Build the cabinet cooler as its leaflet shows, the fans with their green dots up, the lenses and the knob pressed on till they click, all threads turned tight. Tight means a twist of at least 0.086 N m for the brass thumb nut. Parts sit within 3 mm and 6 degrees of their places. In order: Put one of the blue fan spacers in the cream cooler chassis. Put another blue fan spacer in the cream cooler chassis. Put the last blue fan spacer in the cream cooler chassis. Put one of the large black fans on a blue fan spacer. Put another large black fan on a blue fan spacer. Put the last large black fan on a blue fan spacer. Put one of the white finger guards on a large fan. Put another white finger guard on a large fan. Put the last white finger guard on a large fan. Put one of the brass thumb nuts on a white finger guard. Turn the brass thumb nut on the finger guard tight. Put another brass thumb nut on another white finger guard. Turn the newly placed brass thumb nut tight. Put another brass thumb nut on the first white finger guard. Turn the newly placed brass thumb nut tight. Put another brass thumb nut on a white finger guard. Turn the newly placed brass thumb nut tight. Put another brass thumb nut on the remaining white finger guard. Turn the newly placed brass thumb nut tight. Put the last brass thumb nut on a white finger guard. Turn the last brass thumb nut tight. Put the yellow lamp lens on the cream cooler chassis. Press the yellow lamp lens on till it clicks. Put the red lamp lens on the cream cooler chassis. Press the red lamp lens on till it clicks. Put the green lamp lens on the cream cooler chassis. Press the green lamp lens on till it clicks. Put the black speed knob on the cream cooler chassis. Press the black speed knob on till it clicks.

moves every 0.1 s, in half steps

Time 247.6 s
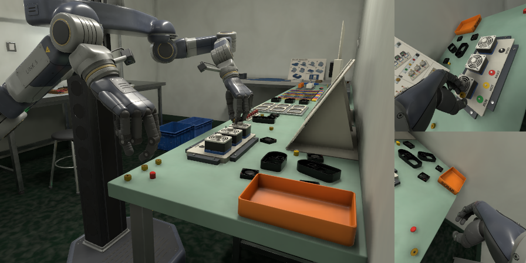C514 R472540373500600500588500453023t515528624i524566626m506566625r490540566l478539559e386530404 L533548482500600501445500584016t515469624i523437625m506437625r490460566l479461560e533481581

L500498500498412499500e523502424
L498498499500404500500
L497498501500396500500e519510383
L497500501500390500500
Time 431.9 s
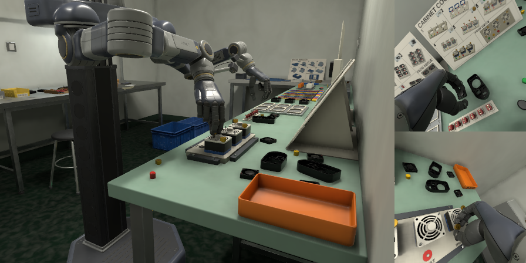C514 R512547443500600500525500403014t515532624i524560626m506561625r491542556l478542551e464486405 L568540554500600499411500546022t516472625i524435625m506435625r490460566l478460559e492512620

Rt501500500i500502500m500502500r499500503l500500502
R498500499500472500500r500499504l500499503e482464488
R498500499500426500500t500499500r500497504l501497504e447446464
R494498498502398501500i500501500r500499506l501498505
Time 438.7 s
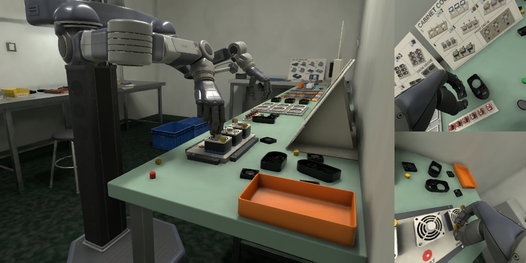C514 R512547443499600500524500403014t515532624i525561625m507561625r490543556l478542551e464491405 L568540554500600499411500547022t516472625i524435625m506435625r490460566l478460559e492512620

Ri499502500r500498503l500500502
R499498502500492500500r500498506l501498505e498486499
R498498499501454498500m500501500r500498506l501497505e468456476
R497500498501412498500r500500503l501498505e432448454
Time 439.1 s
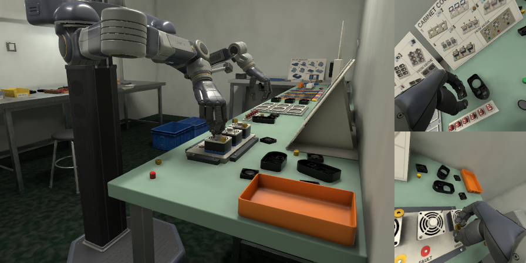C514 R512547443500600500547500412016t515531624i524563625m506562625r490540562l479540556e461486402 L568540554500600499411500547022t516472625i524435625m506435625r490460566l478460559e492512620

R494500498502394501500r500500502l500500503e407484442
R496500499502390501500r500500504l500500503
R498500499501396498500e392498453
R498498499501404498500
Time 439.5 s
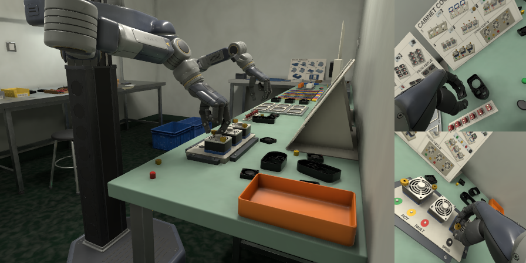C514 R512548443498600499596501472017t515531624i524563625m507563625r490540566l478539559e439483391 L568540554500600499411500547022t516472625i524435625m506435625r490460566l478460559e492512620

R497498501503414499500
R498498499503424499500e443496488
R498498499501430498500
R499496497501432498500
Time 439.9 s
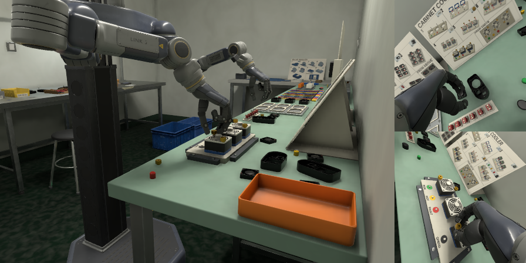C514 R511548443498600499596502529017t515531624i524563625m507563625r490540566l478539559e427483388 L568540554500600499411500546022t516472625i524435625m506435625r490460566l478460559e492512620

R499496497503432499500
R501500498503432499500e502536497 Le501500498
R500500500501428498500
R499498502501416498500e533550505
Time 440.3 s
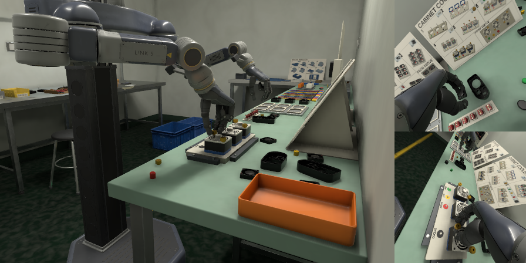C514 R512547442499600499567501574017t515531624i524563625m507563625r490540566l478539559e427491387 L568540554500600499411500546022t516472625i524435625m506435625r490460566l478460559e492512620

R497498501501406498500
R500500500500400500500e576534523
R500500500500394500500
R500500500500390500500e600498541
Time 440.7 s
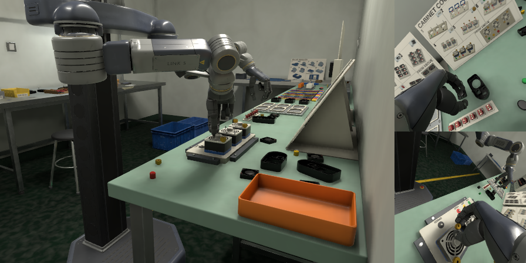C514 R512547442500600500496500600017t515531624i524563625m507563625r490540566l478539559e442498392 L568540554500600500411500546022t516472625i524435625m506435625r490460566l478460559e492512620

R500500500499390502500
R500498500497390501500e598484559
R498498499498394499500e588470560
R498498499499432502500
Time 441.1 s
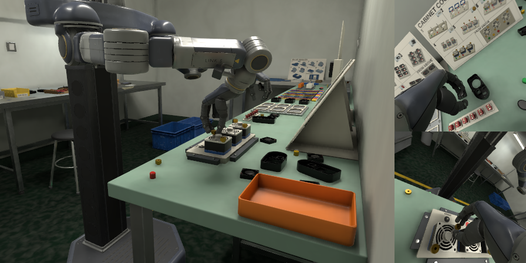C514 R512547443500600501426499568017t515531624i524563625m507563625r490540566l478539559e462495403 L568540554500600499411500546022t516472625i524435625m506435625r490460566l478460559e492512620

R498498499497476501500
hold
Rt500503500i500497500m500497500
Rt500505500i500496500m500496500
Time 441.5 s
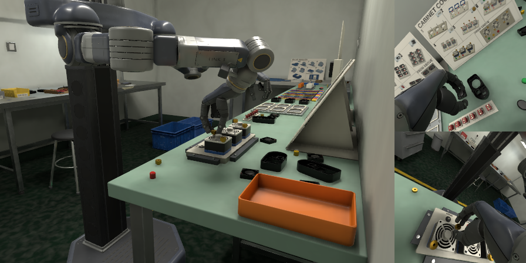C514 R512547442500600500423500564014t515532624i524561625m507562625r490540566l478539559e464494405 L568540554500600499411500547022t516472625i524435625m506435625r490460566l478460559e492512620

Ri500495500m500496500
Rt500504500i500496500m500498500
Rt500504499i499499499m500498499
Rt500509497i499497498m499496498r500500497l501500498
Rt501513495i499495498m499494497
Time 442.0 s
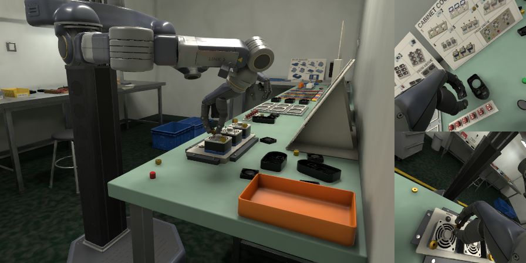C514 R512547442500600500423500564009t516536624i524559625m506560625r490540565l479539558e464494405 L568540554500600499411500546022t516472625i524435625m506435625r490460566l478460559e492512620

R497500501500498500500i499494498r500500497l501500497
Rt501512496i499493498m500493497r500500497e502520504
R497498501500500500500l500500498e498532503
R497500501500530500500t500512496r500500497l500500498
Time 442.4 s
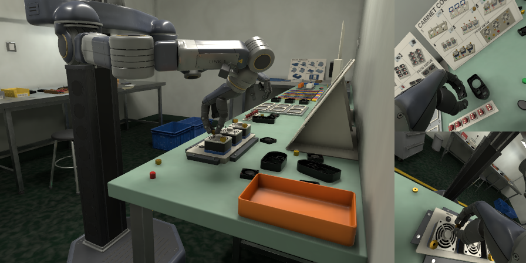C514 R512547442499600499425500566008t516536624i524558625m506559625r490540561l479539556e464497406 L568540554500600499411500546022t516472625i524435625m506435625r490460566l478460559e492512620

R497500501500574500500r500500497l500500498
R496498499501602498500t500508498i499497499m500496499l500501498e422528447
R496500499499608497500t500509497i499496499m500495498r500501497l500501498
R497500501500608500500t500508497i499497499l500501498e403518454
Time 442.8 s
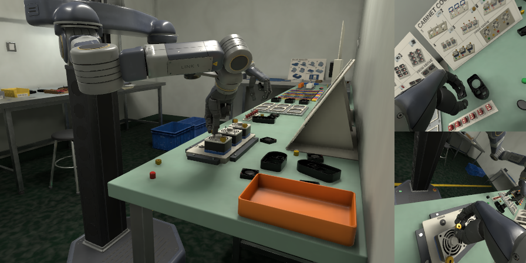C514 R512547442500600499491501600008t515536624i524558625m507560625r491541558l479540553e449503396 L567540554500600499411500547022t516472625i524435625m506435625r490460566l478460559e492512620

R498498499500610500500t501509497l500501498
R498498499500608500500t501511497i499496499m499494498r499501499e409500470
R498500499501604498500t502512496i499495498l500501499
R497500501501596498500m499493497r499501499e439472483
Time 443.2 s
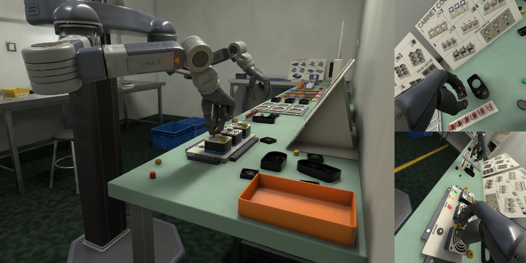C514 R512548442499600499565501576007t515537624i524558625m506559625r490541557l478542551e429503389 L568540554500600499411500546022t516472625i524435625m506435625r490460566l478460559e492512620

R499498502501584498500i499494498r500501499
R500498500500576500500r500502499e486446493
R499498502500572500500 Le503496499
R499498502500572500500
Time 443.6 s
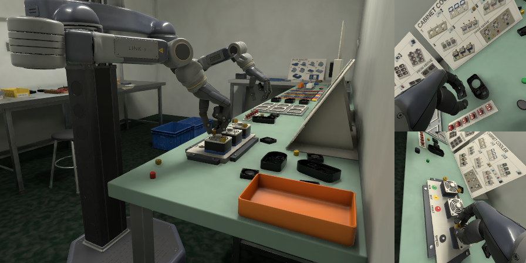C514 R511547443499600499596501528006t515537624i524558625m506558624r490543556l478542551e425492387 L568540554500600499411500547022t516472625i524435625m506435625r490460566l478460559e492512620

R499500502500574500500
R497500501500578500500
R500498500498586499500
R500498500498596499500e595504528
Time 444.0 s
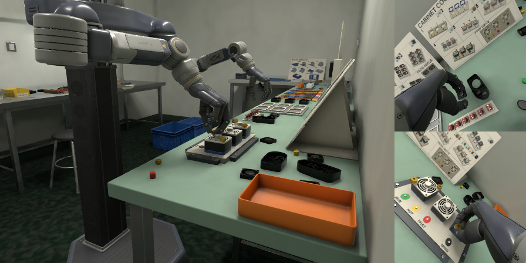C514 R512547443499600500594501467006t515537623i524558625m506558624r490543556l478542551e435490389 L568540554500600499411500546022t516472625i524435625m506435625r490460566l478460559e492512620

R500498500498604499500
R501500498499608502500e614508556
R498500499499610502500e606478565 Le500500500
R498498499497600501500e587446564
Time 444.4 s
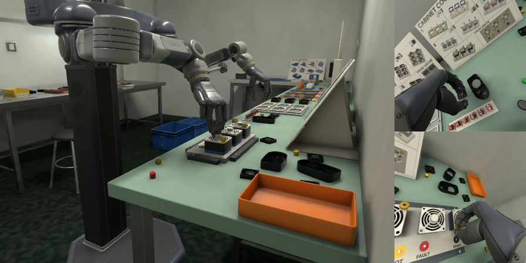C514 R512548443500600500541500409006t514536624i524557625m506558624r490543556l478542551e458490400 L568540554500600499411500546022t516472625i524435625m506435625r490460566l478460559e492512620

R498498499497560501500
hold
R497498498502504501500t504512496i498495498m500495498
hold
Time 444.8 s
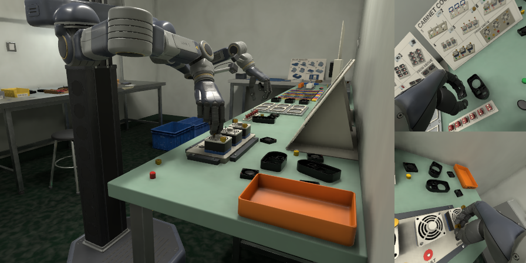C514 R512547443500600500525500403006t515536624i524557625m506558624r490543556l478542551e464485405 L568540554500600499411500547022t516472625i524435625m506435625r490460566l478460559e492512620

Rt502509498i499496499m500497499
Rt500503500i500499500m500499500
Rt499499500i501500500m500501500
Rt499498500i500502500m500502500
Rt500498499m500503499
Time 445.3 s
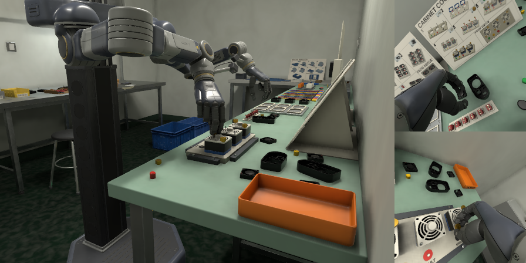C514 R512547443500600500525500403010t514534624i524559625m506560625r490543556l478542551e464485405 L568540554500600499411500546022t516472625i524435625m506435625r490460566l478460559e492512620

hold
Rm500501500
hold
R498500499500490500500i500502500r500499502l500499501e493476496
R497500498500448500500t500499501m500501501r500496504l500500503e466448479
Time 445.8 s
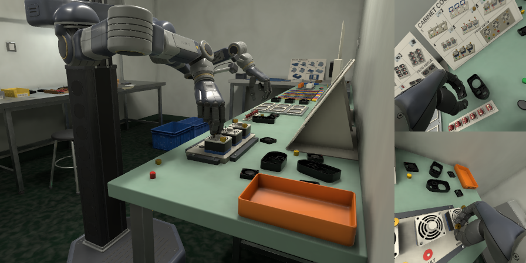C514 R512547443499600500528500404012t514533623i524560625m506561625r490543556l478542551e463483405 L568540554500600499411500546022t516472625i524435625m506435625r490460566l478460559e492512620

R497500498500410500500t500498501i500502500r500499505l500499503
R494498498502394501500r500499504
R496498499503392499500r500500505l501499504
R497500498501398498500m501501500l501499504e391498450
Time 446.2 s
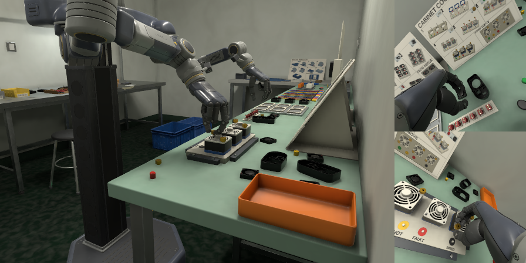C514 R512548443498600500585501448015t514531624i524562625m506562625r490541562l478540555e445478394 L567540554500600499411500546022t516472625i524435625m506435625r490460566l478460559e492512620

R498500499501404498500r500500503l501499504
R497498501503416499500i500501500r500500502e426490481
R498498499503428499500
R499498497501434498500l500500501
